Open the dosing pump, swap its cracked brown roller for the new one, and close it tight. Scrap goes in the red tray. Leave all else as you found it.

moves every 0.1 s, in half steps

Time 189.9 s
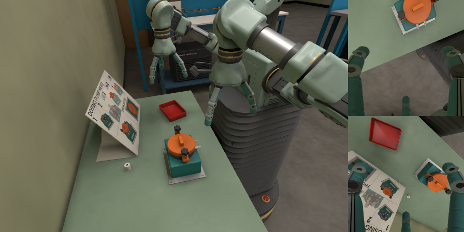C537 R487588433500600500529500404142t500418647i571541647m429541647e494547500 L533586362500600500471500596142t500582647i571459647m429459647e582555320

R502498503 L502498503
B501503502
B502512506
L502498499 B503524511
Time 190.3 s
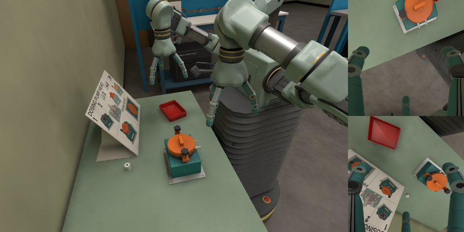C537 R488588430500600499530499405142t500418647i571541647m429541647e494547497 L534585360500600500470501595142t500582647i571459647m429459647e583555318

B505535517
B507545522
B508552525
B508557527
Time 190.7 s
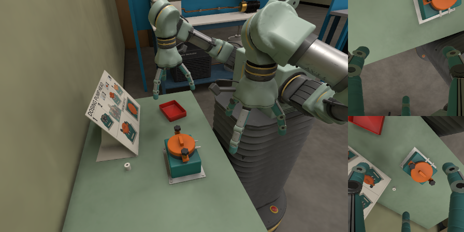C537 R493588400500600500536500407142t500418647i571541647m429541647e495547472 L544586333500600500463500593142t500582647i571459647m429459647e595555299

B508559529
B508558529
B508555527
B507550524
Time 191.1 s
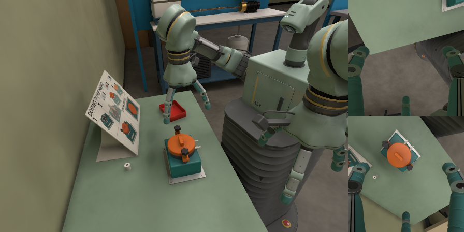C537 R503588367500600500544500410142t500418647i571541647m429541647e498547439 L559586304500600500456500590142t500582647i571459647m429459647e612555274

B506542520
B505532516
B503521511
B501510505
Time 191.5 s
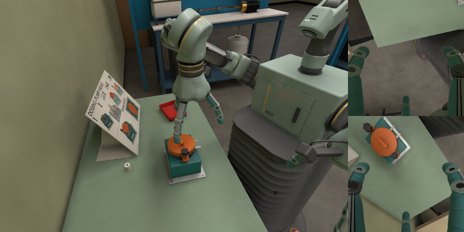C537 R508588351500600501548500412142t500418647i571541647m429541647e501547421 L568586290500600501452499588142t500582647i571459647m429459647e622554261

hold
hold
hold
hold
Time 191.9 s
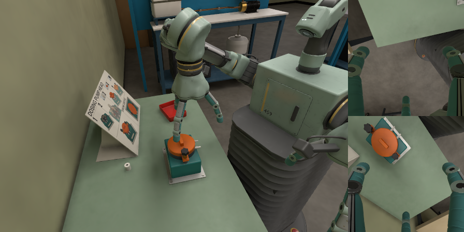C537 R508588352500600500548500412142t500418647i571541647m429541647e501547419 L567585292500600500452500588142t500582647i571459647m429459647e623555260

hold
hold
hold
hold
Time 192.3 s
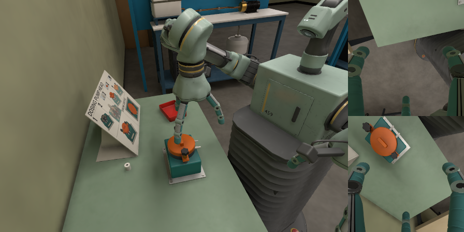C537 R508588351500600500548500412142t500418647i571541647m429541647e501547419 L567586291500600500452500588142t500582647i571459647m429459647e624555260

hold
hold
hold
R498504521500502500500t500503500i497498500m503498500 L489504515500506500500t500497500i497502500m503502500
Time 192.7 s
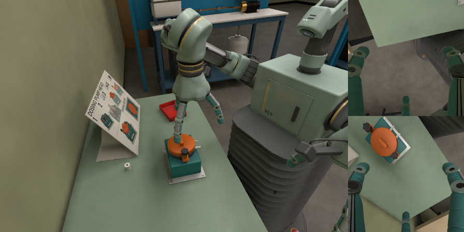C537 R508588351500600500548500412142t500418647i571541647m429541647e501547419 L567586291500600500452500588142t500582647i571459647m429459647e624555260

R494510544500504500500t500512500i490494500m510494500 L475510533500512500500t500488500i490506500m510506500
R488520575500508500500i490494500m510494500 L453520558500524500500t500488500i490506500m510506500
R482528602500510500500t500510499i491495499m509495499 L436528578500536500500t500490500i491505500m509505500
R479536621500514500500t500506500i491495500m509495500 L422536593500550500500t500494500i490505500m510505500
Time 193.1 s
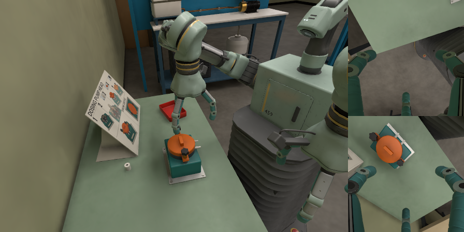C537 R506591362500600500544500410120t500432647i558534647m442534647e498550428 L560589299500600500465500594120t500568647i559466647m441466647e615555261

R479538631500518500500t500505500i490495500m510495500 L417540600500560500500t500495500i490505500m510505500
R478540634500520500500t500505500i490494500m510494500 L413542602501566502500t500495500i491506500m509506500
R480540636500522500500t500507500i490494500m510494500 L413544602501572502500t500494500i491506500m509506500
R480540636500524500500t500508500i490494500m510494500 L413544602501578502500t500493500i490506500m510506500
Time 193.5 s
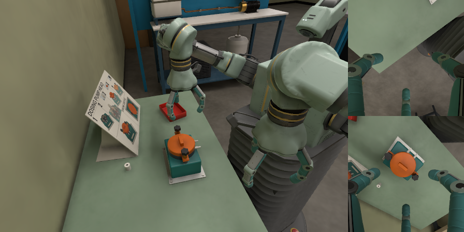C537 R502598383500600499534500406096t500439647i546527647m454527647e495556448 L546596315501600500500500600098t500561647i547473647m453473647e596555267

R480540636502524499500t500508500i490494500m510494500 L413544602501582502500t500492500i490506500m510506500
R480540636502524499500t500508500i490494500m510494500 L412542603501584502500t500491500i490506500m510506500
R481540634502524499500t500509500i490494500m510494500 L413542602501586502500t500491500i490506500m510506500
R481540634500524500500t500509500i489494500m511494500 L413542602501586502500t500492500i489506500m511506500
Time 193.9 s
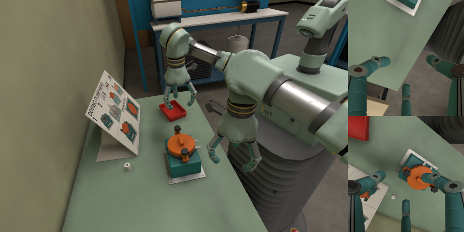C537 R498605405500600500521500402071t500450647i535520647m465520647e497563470 L532603331501600500545500589072t500550647i535480647m465480647e578556277

R480540633500524500500t500511500i490494500m510494500 L415544601500586500500t500491500i489506500m511506500e398522584
R480540633501524502500t500512500i495497500m505497500 L415544601500584500500t500488500i495503500m505503500e402522590
R482540632501522502500t500512500i496498500m504498500 L415544601501580502500t500488500i496502500m504502500
R482538629503518500500t500506500 L414544599501576502500t500487500
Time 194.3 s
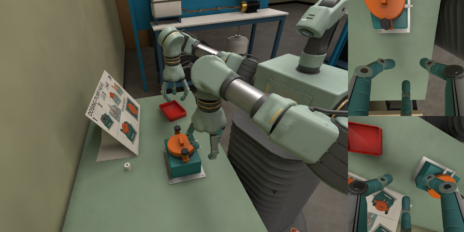C537 R495611426500600499509499400050t500464647i527516647m473516647e506572490 L517610347501600500580499560051t500537647i528484647m472484647e562559291

R483536621502516499500t500509497i486492495m514492495 L415544598501572502500t500491497i487508495m513508495
R487530601502512499500t500504500i499500500m501500500 L421550592501566502500t500497500i499501500m501501500
R491522576500508500500t500508498i492495497m508495497 L431556582500558503500t500499500
R497512547t500501501i506503502m494503502 L452558557500544503500
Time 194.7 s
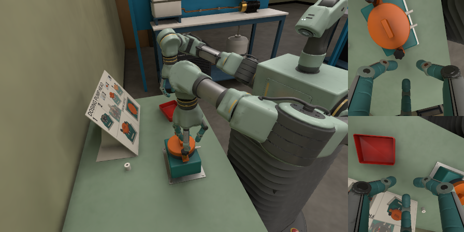C537 R492617442500600499502499400034t500472645i520512645m480512645e515580503 L505619362501600499596499529042t500531646i525486647m475486647e551562307

L473556532501532502500
L489538513501518502500i501499500m499499500
hold
hold
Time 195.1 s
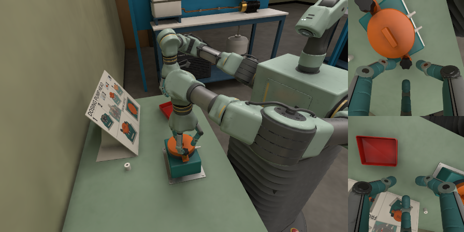C537 R492617443500600500502500400043t500470646i525514647m475514647e517581505 L502625364501600500598499518044t500530646i526485647m474485647e548566311

R503498500 L503500500
hold
hold
hold
hold
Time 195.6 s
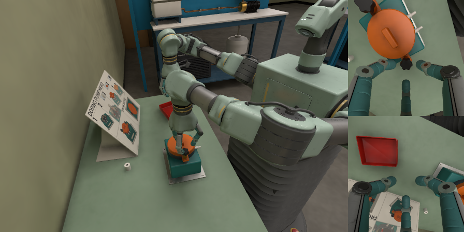C537 R492617444500600500502500400043t500470646i525515647m475515647e517581505 L502625365500600500598500518044t500530646i526485647m474485647e548567311

R503494498 L506496498
R505494496 L506494498
L506494498
hold
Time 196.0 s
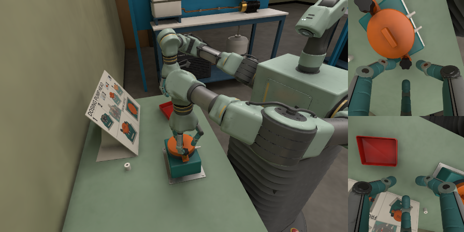C537 R492617443500600500502500400043t500470646i525515647m475515647e517581505 L502625364500600500598500518044t500530646i526485647m474485647e548566311

R504496499
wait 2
L502516499
L502534499
L502546499
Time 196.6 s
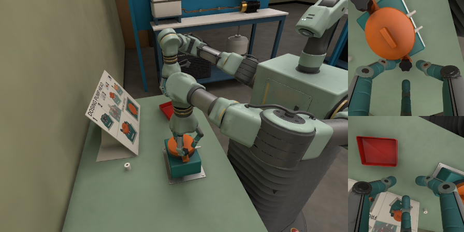C537 R492617443500600500502500400043t500470646i525515647m475515647e517581505 L502628364500600500598500518044t500530646i526485647m474485647e548568310

L502544499501498502500
L502532499
hold
hold
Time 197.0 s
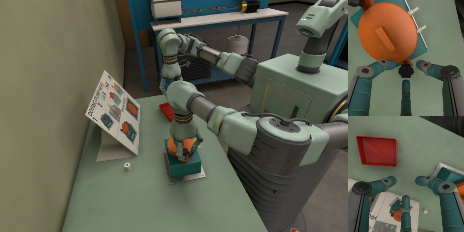C537 R492617443500600500502500400043t500470646i525515647m475515647e517581505 L502633364500600500598500519044t500530646i526485647m474485647e547572310

hold
hold
Lt500496500i496502500m504502500
Lt500488500i489506500m511506500
Li489506500m511506500
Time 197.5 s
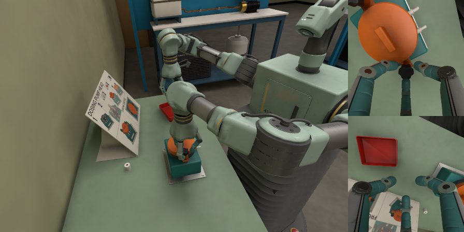C537 R492617443500600500502500400043t500470646i525515647m475515647e517581505 L502633364500600500598500519030t500523647i520488647m480488647e547572309

Lt500488500i490506500m510506500
Lt500497499i496503498m504503498
Lt500493496i491506494m509506494
Lt500489493i485509490m515509490
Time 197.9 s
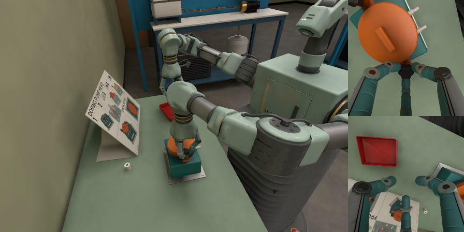C537 R492617443500600500502500400043t500470646i525515647m475515647e517581505 L502633364500600500598500519023t500520646i517490647m484491646e547572309

Lt500488494i484509491m515509491
Li485508492
Lm514508492
L504496499500492500500
L503496500500452500500e495514504
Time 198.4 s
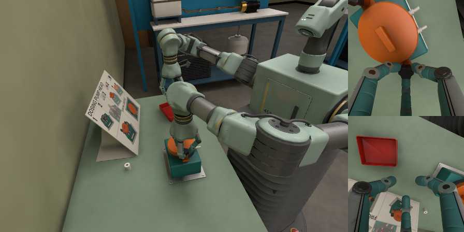C537 R492617443500600500502500400043t500470646i525515647m475515647e517581505 L502634364500600500598500522022t500519646i517491646m484491646e547572309

L503494500500406500500
L503494500500368500500
L503494500500350500500e492528503
L503496500500344500500
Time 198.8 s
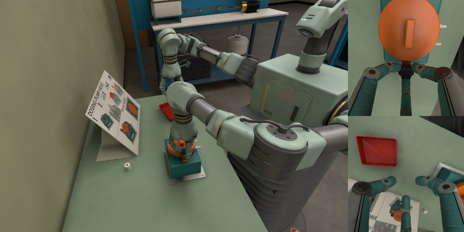C537 R492617443500600500502500400043t500470646i525515647m475515647e517581505 L502634364500600500562500578022t500519646i516491646m484491646e546575309

L503494500500340500500
L503494500500340500500
L503494500500340500500e494532502
L503494500500340500500
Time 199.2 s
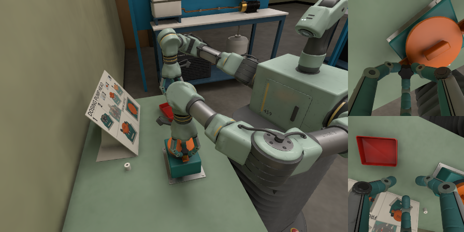C537 R492617443500600500502500400043t500470646i525515647m475515647e517581505 L502634364500600500481500598022t500519646i516490646m484490646e545580309

L503496500500340500500
L503496500498340501500e495538504
L503494500498338501500
L503494500500338500500
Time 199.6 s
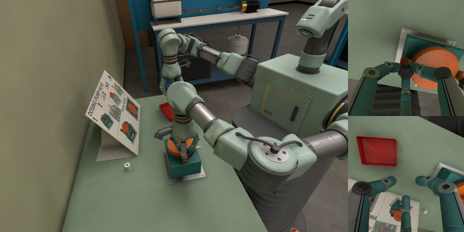C537 R492617443500600500502500400043t500470646i525515647m475515647e517581505 L502633364500600500412500548022t500519646i516490646m484490646e545585309

L502494499500338500500
L503494498500340500500e494538509
L504494499500340500500
L504496499500342500500
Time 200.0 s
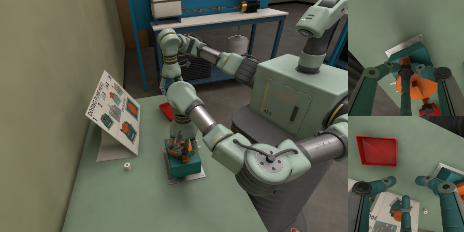C537 R492617444500600499502499400043t500470646i525515647m475515647e517581505 L502633364500600500407500464022t500519646i517490646m484490646e544591310

L503494500500344500500
L503494500500346500500e495516511
L503494500500346500500e497506507
L504494499500348500500i485509492m513510493e498498504
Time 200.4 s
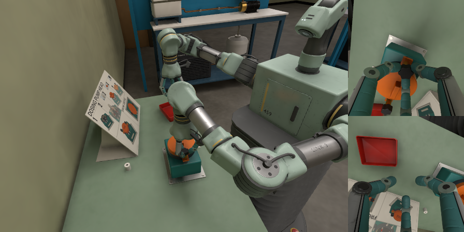C537 R492617443500600500502500400043t500470646i525515647m475515647e517581505 L502633364500600500465500406022t500519646i517491646m484490646e543595311

L504494499500348500500
L504494499500348500500e498500504
L503494500500348500500e498496504
L503494498500376500500
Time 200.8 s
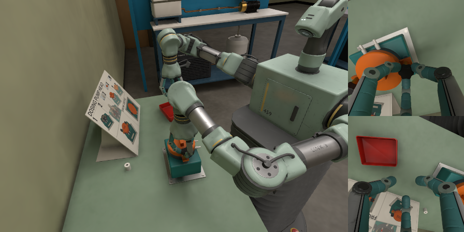C537 R492617443500600500502500400043t500470646i525515647m475515647e517581505 L502633365500600500544500410022t500519646i516491646m484491646e543595311

L503494498500420500500
hold
hold
hold
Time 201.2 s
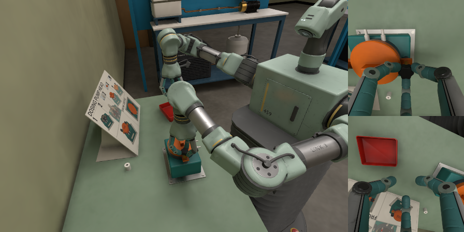C537 R492617444500600500502500400043t500470646i525515647m475515647e517581505 L502633364500600500565500424022t500519646i516491646m484491646e543595311

hold
Li486508493
Lt500495498i493504497m506504497
Lt500501500i501500500m499500500
Lt500502500i501499500m499499500
Lt500503500i502499500m498499500
Lt500503500i503499500m497499500
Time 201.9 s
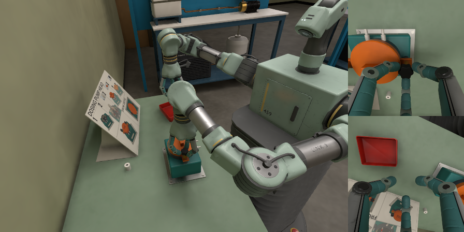C537 R492617443500600500502500400043t500470646i525515647m475515647e517581505 L502633364500600500565500424027t500522646i519489647m482489647e543595311

L503498500t500504500i505497500m495497500
Lt500504500
hold
hold
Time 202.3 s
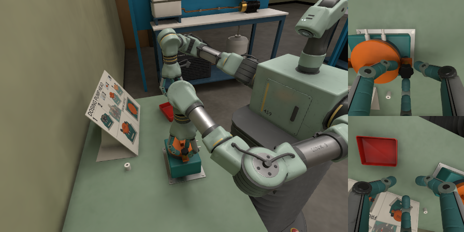C537 R492617443500600500502500400043t500470646i525515647m475515647e517581505 L502633364500600500565500424037t500527646i523487647m477487647e543595311

hold
Re499498498 L504498499500530500500e502476496
L503498498500576500500e506452488
L503496498501618502500
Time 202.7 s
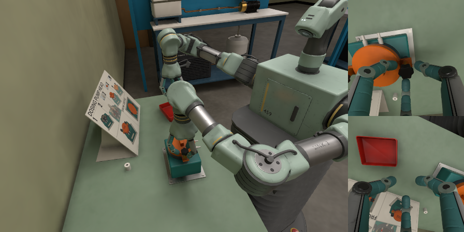C537 R492617443500600500502500400043t500470646i525515647m475515647e517581505 L502633364500600500547500412038t500527646i524486647m477486647e544592311

L503496498501642502500
L504496499500654500500
L503498498500658500500
L503498500500660500500
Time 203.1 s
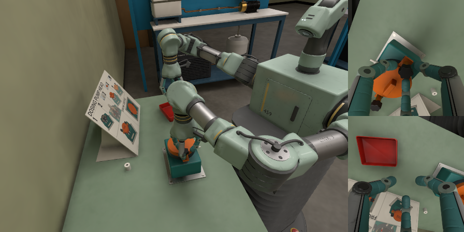C537 R492617443500600500502500400043t500470646i525515647m475515647e517581505 L502633364500600500467500406038t500527646i524486647m477486647e545584309

L502496499500660500500
L503496500500660500500
L502496499500660500500e504476502
L504496499500660500500
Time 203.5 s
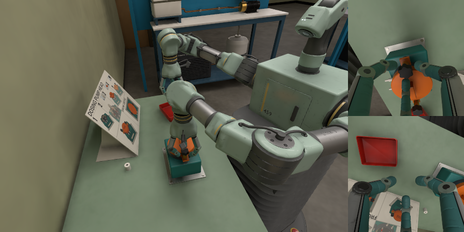C537 R492617443500600500502500400043t500470646i525515647m475515647e517581505 L502633364500600500407500465038t500527646i524486647m477486647e546578309

L504498499500660500500
L504496499500660500500
L502498499501660502500
L503496500501660502500
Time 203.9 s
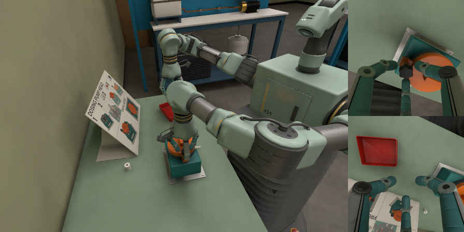C537 R492617443500600500502500400043t500470646i525515647m475515647e517581505 L502633364500600500413500549038t500527646i524486647m477486647e546574309

L502496499501660502500
L504496499500660500500
L504496499500660500500e500486507
L504498499500660500500
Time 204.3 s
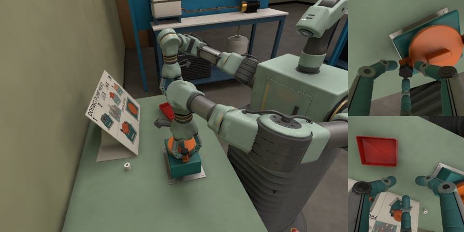C537 R492617443500600500502500400043t500470646i525515647m475515647e517581505 L502633364500600500481500598038t500527646i524486647m477486647e547570310

L502498499500660500500
L502498499500660500500
L503496498500660500500
L504496499500660500500
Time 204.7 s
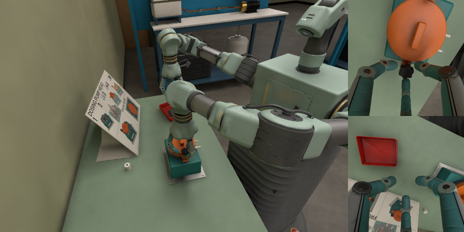C537 R492617443500600500502500400043t500470646i525515647m475515647e517581505 L502633364500600500563500578038t500527646i524486647m477486647e548568311

L503496498501660502500
L503498500501630502500
L503498498500584500500
hold
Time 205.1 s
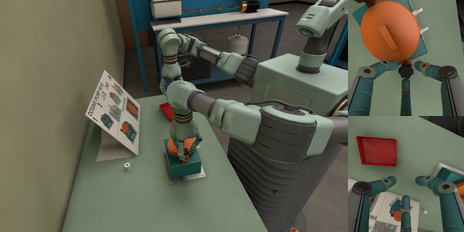C537 R492617443500600500502500400043t500470646i525515647m475515647e517581505 L502633364500600500597500523038t500527646i524486647m477486647e548565311

hold
hold
hold
L503498500i499501500m501501500
Lt500491500i491505500m508505500
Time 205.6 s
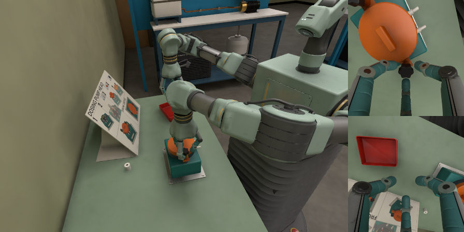C537 R492617443500600500502500400043t500470646i525515647m475515647e517581505 L502633364500600500598500520037t500526646i523487647m477487647e548565311

Lt500489500i489506500m511506500
Li492504499m507504499
Lt500498498i495503497m504503497
Lt500493495i490506493m510506493
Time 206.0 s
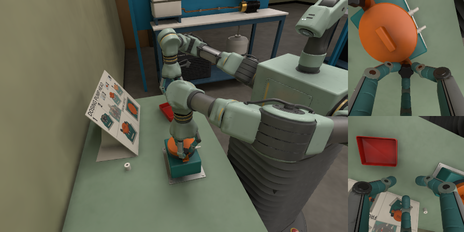C537 R492617443500600500502500400043t500470646i525515647m475515647e517581505 L502633364500600500598500520024t500520647i517490647m483490647e548565311

Lt500488493i484510490m516510490
Lm515509492
Lt500489495i486508492
L504494499501470502500
L504494499501424502500e496514498
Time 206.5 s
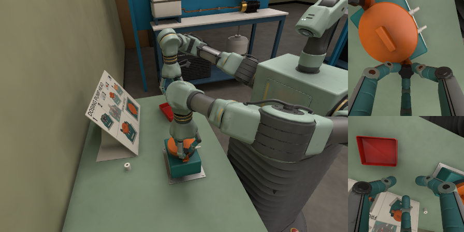C537 R492617443500600500502500400043t500470646i525515647m475515647e517581505 L502633364500600500597500523022t500520646i517491646m484491646e548565311

L503494500501380502500
L503494500500356500500
L503494500500346500500
L503494500500342500500
